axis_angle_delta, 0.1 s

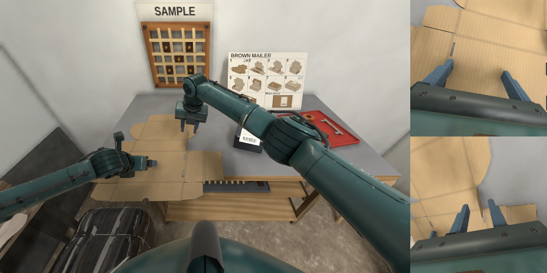R 608 64 942, 18 17 -97, 0 -98 -18, 39. L 495 245 868, 62 0 -78, 0 -100 0, 99. Base. Head 0 42. Camera 111 -1 1350, 74 0 -67, 0 -100 0

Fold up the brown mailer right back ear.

right position: 0.5 0.5 -2.8; rotation: 0.80 0.60 0.04 0.2; gripper: 3.7
left position: 0.0 0.0 -0.9; rotation: 0.24 0.97 -0.05 0.9; gripper: 10.0
base: 0.0 0.0 0.0
